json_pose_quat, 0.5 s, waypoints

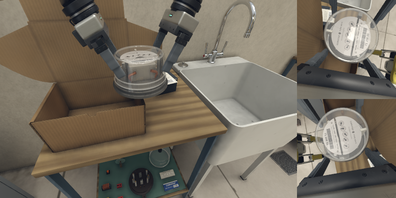R 490 -110 232, -3 42 -91, 100 8 0, 110. L 482 9 231, 2 -42 -91, -100 -8 1, 110. Base. Camera 127 -15 375, 78 -13 -61, -17 -99 0
{"right": {"position": [0.490, -0.110, 0.232], "rotation": [0.159, -0.664, -0.716, -0.145], "gripper": 0.110}, "left": {"position": [0.482, 0.009, 0.231], "rotation": [0.149, 0.717, -0.664, 0.155], "gripper": 0.110}, "base": [0.000, 0.000, 0.000]}

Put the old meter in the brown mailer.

{"right": {"position": [0.493, 0.012, 0.233], "rotation": [0.175, -0.659, -0.713, -0.163]}, "left": {"position": [0.487, 0.102, 0.232], "rotation": [0.162, 0.715, -0.658, 0.175]}}
